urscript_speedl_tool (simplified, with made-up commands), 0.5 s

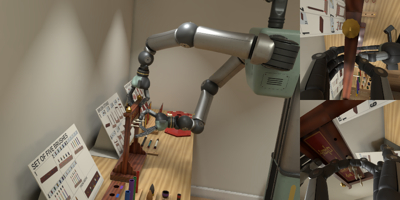R -15 492 1461, -100 1 -6, 3 94 -35, 0, tips 0 -11 127, 23 78 145, 0 7 129, -23 77 145. L -31 414 1493, -12 99 2, 98 12 -16, 20, tips 0 19 144, 23 -18 146, 0 -18 147, -23 -18 147. Base. Camera 743, 2 25 97, 100 -9 0

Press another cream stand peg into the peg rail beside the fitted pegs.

right: speedl(in_tool([0.001, -0.009, 0.000, 0.00, 0.00, 0.00]), a=5)
right: rq_move(255)
right: set_thumb([0.000, 0.000, 0.000])
right: set_index([0.000, 0.000, 0.000])
right: set_middle([0.000, 0.000, 0.000])
right: set_ring([0.000, 0.000, 0.000])
left: speedl(in_tool([0.000, 0.000, 0.000, 0.00, 0.00, 0.00]), a=5)
left: rq_move(245)
left: set_thumb([0.000, 0.000, 0.000])
left: set_index([0.000, 0.000, 0.000])
left: set_middle([0.000, 0.000, 0.000])
left: set_ring([0.000, 0.000, 0.000])
set_base([0.000, 0.000, 0.000])
